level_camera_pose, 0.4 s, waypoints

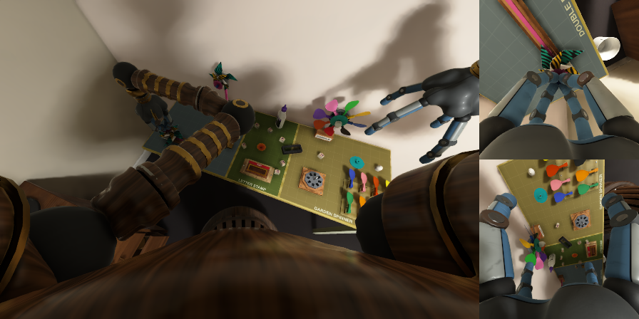R 509 403 305, -1 100 0, -99 -1 -12, 195, tips 0 -110 179, 110 0 179, 0 110 179, -110 0 179. L -379 651 500, 2 100 1, -22 1 -98, 7, tips 0 12 179, 14 0 179, 1 -15 179, -13 0 179. Camera 762, 0 90 43, 100 0 0
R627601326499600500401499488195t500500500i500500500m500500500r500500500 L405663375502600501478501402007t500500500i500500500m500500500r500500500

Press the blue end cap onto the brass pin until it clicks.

R627601326500600500401500488195r501500500 L405663375503600501478501402018t500507500i507500500m500494500r494500500
